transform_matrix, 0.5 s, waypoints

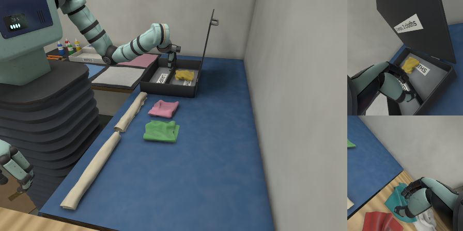R 349 -390 242, 0 0 -100, 100 9 0, 29, tips 12 19 105, 18 60 105, 3 60 105. L 420 362 156, 1 5 -100, -6 -100 -5, 30, tips 13 -18 105, 17 -61 105, 3 -61 105. Base. Camera 662 -528 527, -21 79 -58, 97 25 0
right matrix: -0.090 0.996 0.000 0.349 0.996 0.090 0.004 -0.390 0.004 0.000 -1.000 0.242; gripper: 0.029; thumb: 0.012 0.019 0.105; index: 0.018 0.060 0.105; middle: 0.003 0.060 0.105
left matrix: 0.998 -0.057 0.010 0.420 -0.057 -0.997 0.050 0.362 0.007 -0.050 -0.999 0.156; gripper: 0.030; thumb: 0.013 -0.018 0.105; index: 0.017 -0.061 0.105; middle: 0.003 -0.061 0.105
base: 0.000 0.000 0.000

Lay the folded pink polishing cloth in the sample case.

right matrix: -0.090 0.996 0.000 0.349 0.996 0.090 0.004 -0.389 0.004 0.001 -1.000 0.243; thumb: 0.013 0.018 0.105; middle: 0.003 0.061 0.105
left matrix: 0.997 -0.053 0.052 0.421 -0.057 -0.996 0.071 0.193 0.048 -0.074 -0.996 0.106; index: 0.017 -0.060 0.105
